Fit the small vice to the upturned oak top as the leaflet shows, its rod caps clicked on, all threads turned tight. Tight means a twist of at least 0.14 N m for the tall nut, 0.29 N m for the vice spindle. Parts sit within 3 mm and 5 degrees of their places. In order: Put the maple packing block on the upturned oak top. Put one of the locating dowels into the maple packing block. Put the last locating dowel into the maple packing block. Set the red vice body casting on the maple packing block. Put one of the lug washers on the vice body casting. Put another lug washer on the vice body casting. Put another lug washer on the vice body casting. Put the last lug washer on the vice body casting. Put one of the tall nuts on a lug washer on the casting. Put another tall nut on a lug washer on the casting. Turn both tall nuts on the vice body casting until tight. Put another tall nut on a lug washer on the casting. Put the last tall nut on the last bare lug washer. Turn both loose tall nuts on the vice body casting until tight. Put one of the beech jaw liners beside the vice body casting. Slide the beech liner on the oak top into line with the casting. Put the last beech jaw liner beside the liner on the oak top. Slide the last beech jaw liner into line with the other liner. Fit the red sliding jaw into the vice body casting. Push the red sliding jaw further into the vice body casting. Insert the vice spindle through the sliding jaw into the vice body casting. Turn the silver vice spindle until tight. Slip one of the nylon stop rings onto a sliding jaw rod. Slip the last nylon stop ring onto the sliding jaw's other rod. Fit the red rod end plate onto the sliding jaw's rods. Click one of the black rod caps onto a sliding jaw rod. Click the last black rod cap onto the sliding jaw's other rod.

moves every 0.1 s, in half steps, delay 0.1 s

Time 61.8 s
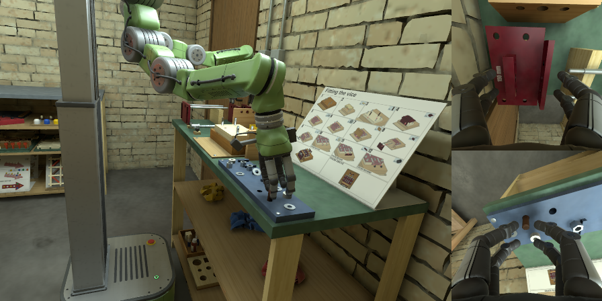C516 R535560394526597503490500600024t518480647i518520647m482520647r482480647e463505446 L528540638500600500406500465102t518559647i518441647m482441647r482558646e460485601

Rt500503500i500497500m500497500r500504500
Rt500505500i500494500m500495500r500506500
Rt500505500m500495500
Rt500505500i500494500m500495500r500506500
Rt500505500i500494500m500494500r500506500
Rt500505500i500494500r500506500
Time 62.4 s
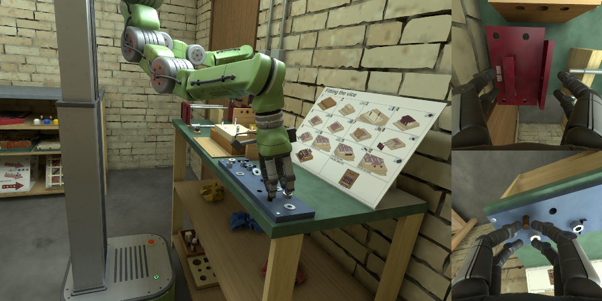C516 R535560394526597502490500600013t518485647i518514647m482515647r482486647e463505446 L528540638500600500406500465102t518559647i518441647m482441647r482558646e460485601

Rt500501500i500499500m500494500r500506500
Rm500494500r500506500
R497498500m500494500
Rt500504499i500494498m500497499r500503498
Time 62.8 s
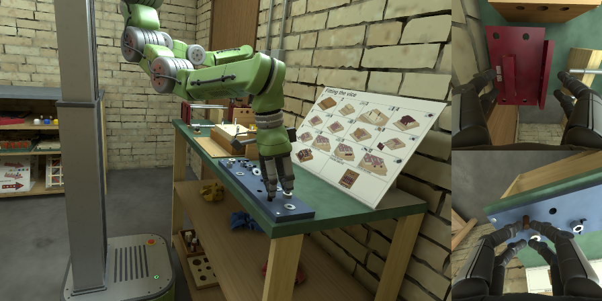C516 R535560394526597502490500600010t518487647i518513648m482509647r482493647e463505446 L528540638500600500406500465102t518559647i518441647m482441647r482558646e460485601

Rt500507498i500489496m500493496r500508496
Rt500511496i500484493m500489493r500512493
Ri500484493m500488493r500513493
Rt500511495i500484493m500488494
